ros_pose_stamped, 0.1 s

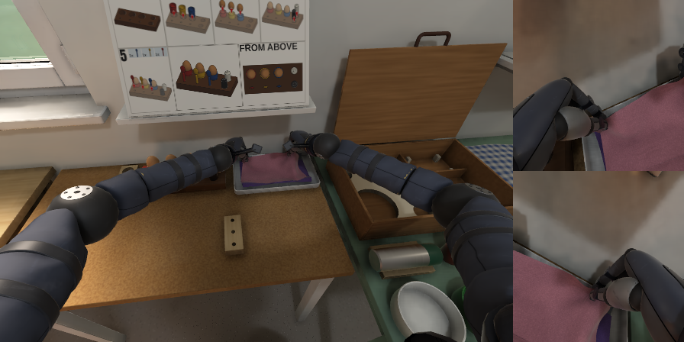R 714 -264 68, 29 16 -94, 96 -6 28, 0, tips 15 46 125, 16 58 127, 7 45 63, -10 43 56, -22 41 51. L 721 -102 66, 23 -35 -91, -95 11 -28, 0, tips 15 -45 125, 18 -56 127, 6 -45 63, -10 -43 56, -22 -42 51. Base. Head -12 46. Camera 129 -17 617, 68 -14 -72, -21 -98 0
right_pose: {position: {x: 0.7141, y: -0.2641, z: 0.0677}, orientation: {x: 0.708, y: 0.686, z: 0.161, w: 0.044}}
right_gripper: {position: 0.0000}
right_thumb: {thumb_x: 0.0149, thumb_y: 0.0458, thumb_z: 0.1249}
right_index: {index_x: 0.0156, index_y: 0.0584, index_z: 0.1270}
right_middle: {middle_x: 0.0066, middle_y: 0.0453, middle_z: 0.0629}
right_ring: {ring_x: -0.0098, ring_y: 0.0428, ring_z: 0.0556}
right_little: {little_x: -0.0218, little_y: 0.0415, little_z: 0.0508}
left_pose: {position: {x: 0.7211, y: -0.1019, z: 0.0659}, orientation: {x: 0.633, y: -0.744, z: 0.212, w: 0.027}}
left_gripper: {position: 0.0000}
left_thumb: {thumb_x: 0.0151, thumb_y: -0.0446, thumb_z: 0.1252}
left_index: {index_x: 0.0175, index_y: -0.0564, index_z: 0.1267}
left_middle: {middle_x: 0.0063, middle_y: -0.0453, middle_z: 0.0628}
left_ring: {ring_x: -0.0100, ring_y: -0.0430, ring_z: 0.0559}
left_little: {little_x: -0.0218, little_y: -0.0417, little_z: 0.0507}
base: {forward: 0.0000, left: 0.0000, turn_left: 0.000}
head: {pan: -0.208, tilt: 0.802}

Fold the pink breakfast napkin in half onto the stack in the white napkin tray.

right_pose: {position: {x: 0.7169, y: -0.2652, z: 0.0634}, orientation: {x: 0.709, y: 0.687, z: 0.155, w: 0.042}}
right_thumb: {thumb_x: 0.0177, thumb_y: 0.0693, thumb_z: 0.1148}
right_index: {index_x: 0.0206, index_y: 0.0322, index_z: 0.1155}
right_middle: {middle_x: 0.0066, middle_y: 0.0443, middle_z: 0.0634}
right_ring: {ring_x: -0.0098, ring_y: 0.0421, ring_z: 0.0561}
right_little: {little_x: -0.0213, little_y: 0.0412, little_z: 0.0512}
left_pose: {position: {x: 0.7249, y: -0.1022, z: 0.0618}, orientation: {x: 0.634, y: -0.744, z: 0.212, w: 0.027}}
left_gripper: {position: 0.0006}
left_thumb: {thumb_x: 0.0176, thumb_y: -0.0703, thumb_z: 0.1145}
left_index: {index_x: 0.0202, index_y: -0.0305, index_z: 0.1149}
left_middle: {middle_x: 0.0064, middle_y: -0.0452, middle_z: 0.0627}
left_ring: {ring_x: -0.0101, ring_y: -0.0433, ring_z: 0.0558}
left_little: {little_x: -0.0214, little_y: -0.0417, little_z: 0.0507}
